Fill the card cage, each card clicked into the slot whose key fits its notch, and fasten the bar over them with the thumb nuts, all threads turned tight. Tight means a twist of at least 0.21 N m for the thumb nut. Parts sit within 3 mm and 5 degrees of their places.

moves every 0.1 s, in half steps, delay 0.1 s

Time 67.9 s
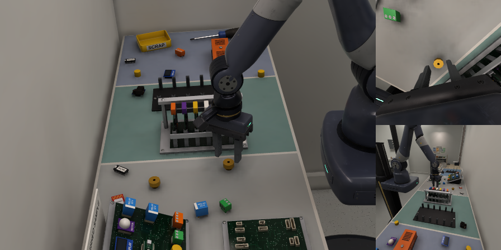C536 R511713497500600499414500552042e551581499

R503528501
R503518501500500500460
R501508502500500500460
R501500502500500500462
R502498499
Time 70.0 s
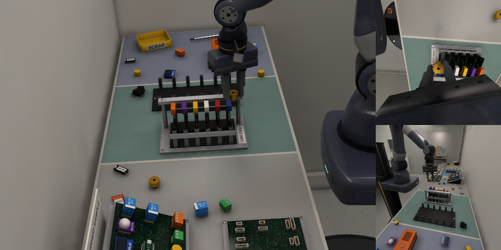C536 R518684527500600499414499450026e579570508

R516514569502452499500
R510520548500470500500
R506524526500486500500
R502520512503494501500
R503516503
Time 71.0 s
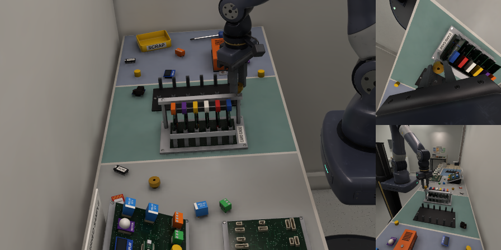C536 R521690541500600500435500424026e574572514

R502502499
R500504500
R500506500
R500506500
R502506499
R500506500500504500500
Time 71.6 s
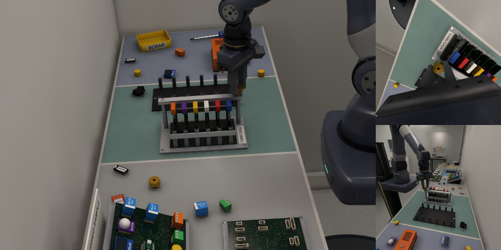C536 R521692541500600500435500424027e573572515

R500504500500526500500
R500504500500554500500
R500504500500582500500
R500504500500600500500
R500504500500610500500
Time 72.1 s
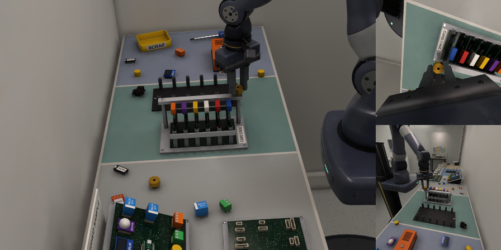C536 R521692541500600500408500462026e573572515

R501504502500612500500
R501504502500610500500
R501504502500612500500
R500504500500612500500
R500504500500612500500
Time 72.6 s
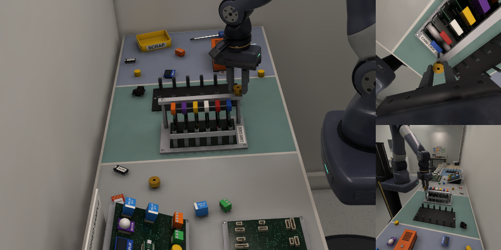C536 R521692541500600500421500561026e573572515

R500504500498610501500
R500504500498612501500
R500504500500612500500
R500504500500610500500
R500504500498612501500
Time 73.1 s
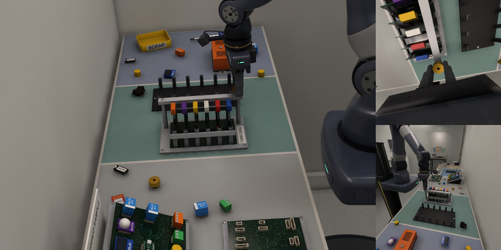C536 R521692541500600500513500599026e573572515

R500504500500612500500
R500504500500612500500
R500504500498610501500
R500504500500612500500
R500504500500612500500
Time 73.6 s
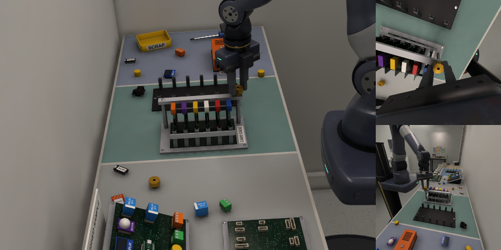C536 R521692541500600500592500539026e572572515

R500504500498612501500
R500504500500612500500
R500502500500612500500
R500502500500612500500
R500502500500612500500
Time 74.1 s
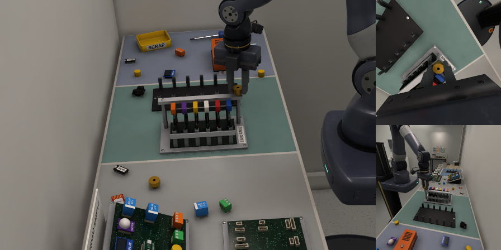C536 R521692541500600500580499440026e572572515

R500502500500612500500
R500502500500612500500
R500502500500608500500
R500502500500582500500
R500502500500552500500
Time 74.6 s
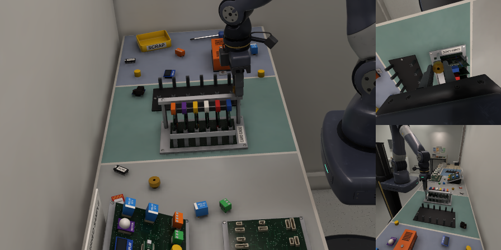C536 R521692541500600499492500400026e572572515

R500498500500526500500
R500492500
hold
hold
R500496500
R500498500500500500510
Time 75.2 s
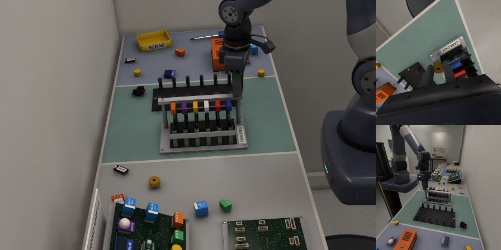C536 R521692541500600500476500403026e573572515

R500500500500500500508
hold
hold
R503500501500492500500
R503500501500454500500
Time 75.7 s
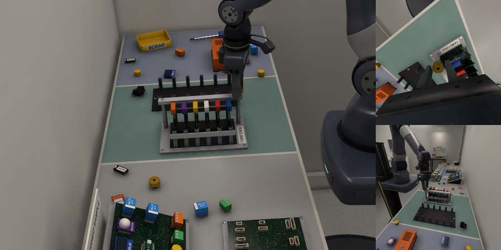C536 R521692541500600500478500402034e572572515

R500500500500414500500
R500500500500394500500
R500500500500390500500
R502498499498390501500
R502498499498390501500
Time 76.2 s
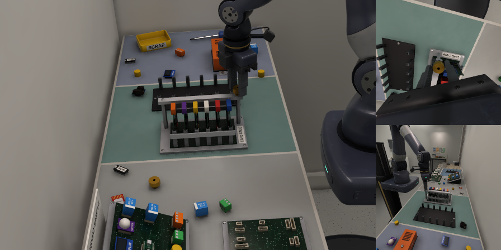C536 R521692541500600499566500425034e573572515

R501500502500390500500
R500500500500390500500
R500500500500390500500
R502500499501390502500
R502500499500390500500
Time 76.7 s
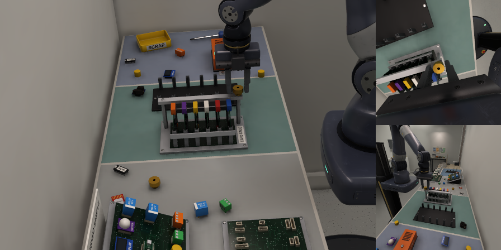C536 R521692541500600500598500519034e573572515

R500498500500388500500
R501498502500388500500
R503500501500390500500
R502500499500392500500
R500500500500392500500
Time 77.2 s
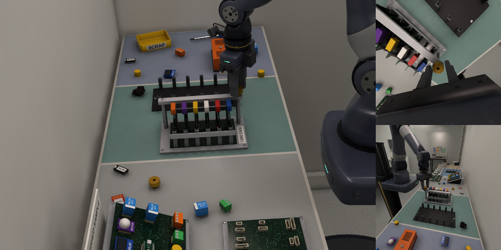C536 R521692541500600499532501595034e573572515

R500500500500392500500
R500500500500388500500
R500498500500388500500
R500498500500388500500
R503500501501392502500
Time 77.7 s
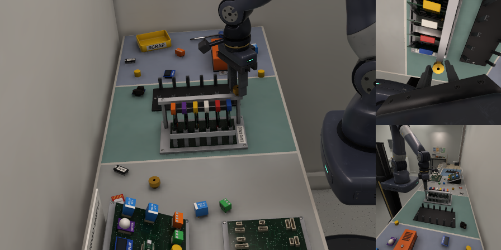C536 R521692541500600499435501576034e572572515

R503500501501390502500
R500500500500392500500
R500500500500396500500
R500500500500420500500
R500500500500448500500
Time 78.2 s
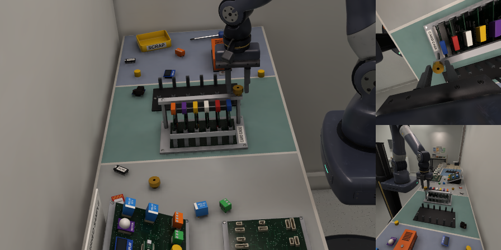C536 R521692541500600499400500491034e572572515

R500500500500474500500
hold
hold
R502498499500502500490
hold
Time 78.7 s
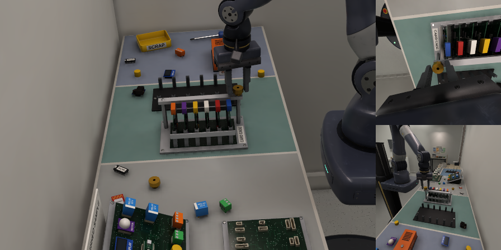C536 R521692541500600499402500480030e572572515

hold
hold
R500500500500508500500
R500500500500546500500
R500500500500586500500
R500500500500606500500
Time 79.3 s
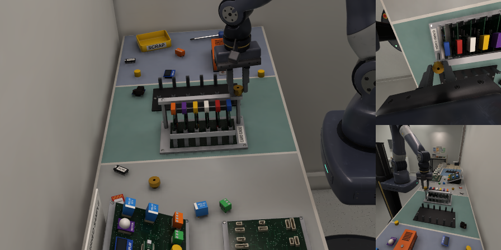C536 R521692541500600499400500504027e572572515

R500500500500610500500
R500500500500608500500
R500500500500608500500
R500500500500612500500
R500500500500610500500
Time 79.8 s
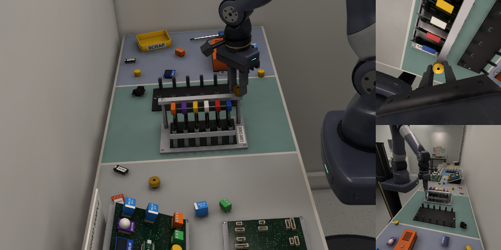C536 R521692541500600499452501588027e572572515

R500500500500610500500
R500500500500610500500
R500500500500610500500
R500500500500612500500
R500500500500610500500
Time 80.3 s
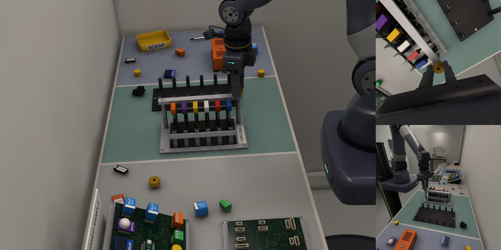C536 R521693541500600500552500585027e573572515

R500498500500610500500
R500498500500610500500
R500498500500610500500
R500498500498610501500
R500498500498612501500
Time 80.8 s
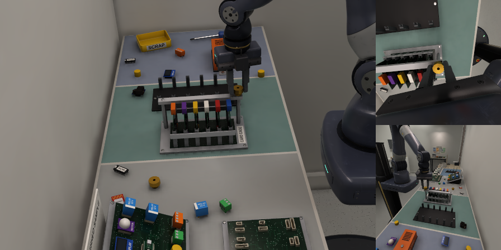C536 R521693541500600500600500498027e573572515

R500498500500612500500
R500498500500610500500
R500498500500610500500
R500498500500610500500
R500498500500610500500
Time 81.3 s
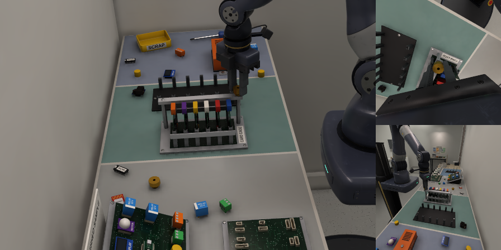C536 R521693541500600500549500413027e572572515

R500498500500606500500
R500498500500582500500
R500498500500552500500
R500498500500526500500
hold
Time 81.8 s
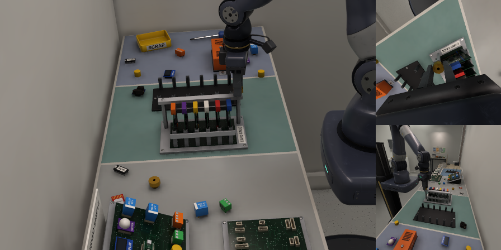C536 R521693541500600500477500403027e572572515

hold
R500498500500500500507
hold
hold
hold
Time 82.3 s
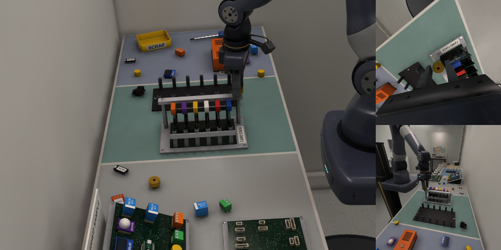C536 R521692541500600500475500403034e572572515

R500500500500492500500
R500500500500454500500
R503500501500412500500
R503500501500394500500
R500500500500392500500
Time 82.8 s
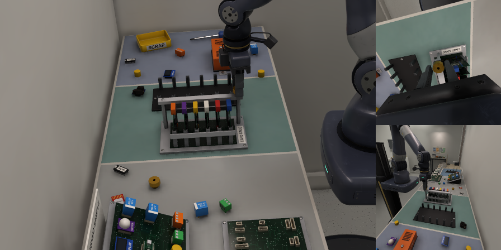C536 R521693541500600500530500405034e572572515

R500500500500390500500
R502498499498390501500
R502498499498392501500
R500500500500392500500
R501500502500390500500
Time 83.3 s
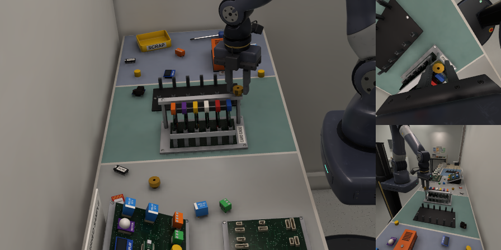C536 R521692541500600499597500478034e572572515

R501500502500390500500
R500500500500388500500
R502498499500388500500
R502498499500392500500
R500500500501392502500
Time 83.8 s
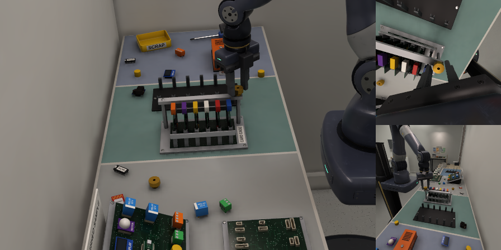C536 R521692541500600499568500573034e572572515

R500500500500390500500
R503500501500390500500
R500500500500390500500
R500498500500390500500
R500498500500390500500
